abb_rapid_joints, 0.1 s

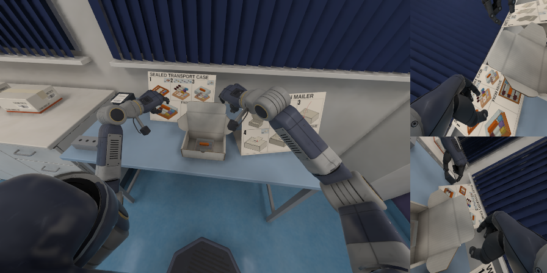R joints 10 71 -57 86 41 -58 -5, 599 99 273, 57 13 -81, 37 84 40, 23, tips 15 20 124, 15 73 125, 6 43 74, -10 40 66, -21 39 60. L joints 68 39 -37 102 61 -60 -49, 560 393 227, 68 14 -72, -68 48 -55, 22, tips 15 -21 124, 15 -74 126, 6 -43 74, -10 -41 66, -21 -39 60. Torso joints 587. Base. Head 19 46. Camera 109 29 599, 65 23 -73, 33 -94 0
T_ROB_R: MoveAbsJ [9.7,71.0,-57.3,86.5,41.0,-57.5,-4.6], vmax, fine, tool0;
T_ROB_R: g_MoveTo 22.8;
T_ROB_R: Set_thumb [14.9,20.2,124.2];
T_ROB_R: Set_index [15.1,72.8,124.9];
T_ROB_R: Set_middle [6.3,43.2,74.5];
T_ROB_R: Set_ring [-9.8,40.0,65.9];
T_ROB_R: Set_little [-21.2,39.1,59.7];
T_ROB_L: MoveAbsJ [68.3,38.9,-37.4,102.2,61.0,-60.4,-49.2], vmax, fine, tool0;
T_ROB_L: g_MoveTo 22.5;
T_ROB_L: Set_thumb [15.3,-21.0,124.4];
T_ROB_L: Set_index [14.7,-73.7,125.7];
T_ROB_L: Set_middle [6.3,-43.3,73.8];
T_ROB_L: Set_ring [-9.7,-40.6,66.5];
T_ROB_L: Set_little [-21.3,-39.3,60.0];
Set_torso [587.1];
Set_base [0.0,0.0,0.0];
Set_head [19.2,46.4];

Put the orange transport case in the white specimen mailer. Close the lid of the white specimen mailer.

T_ROB_R: MoveAbsJ [6.2,68.6,-56.1,86.9,29.6,-58.2,7.4], vmax, fine, tool0;
T_ROB_R: Set_thumb [14.8,20.2,124.0];
T_ROB_R: Set_index [15.0,72.8,124.9];
T_ROB_R: Set_middle [6.3,43.2,74.7];
T_ROB_R: Set_ring [-9.8,40.1,65.9];
T_ROB_R: Set_little [-21.8,39.1,59.7];
T_ROB_L: MoveAbsJ [68.6,38.3,-36.6,101.8,61.1,-59.1,-49.6], vmax, fine, tool0;
T_ROB_L: g_MoveTo 22.7;
T_ROB_L: Set_thumb [15.1,-20.7,124.4];
T_ROB_L: Set_index [14.4,-73.6,124.9];
T_ROB_L: Set_middle [6.2,-44.1,74.1];
T_ROB_L: Set_little [-20.6,-39.1,59.4];
Set_base [0.0,0.2,0.0];
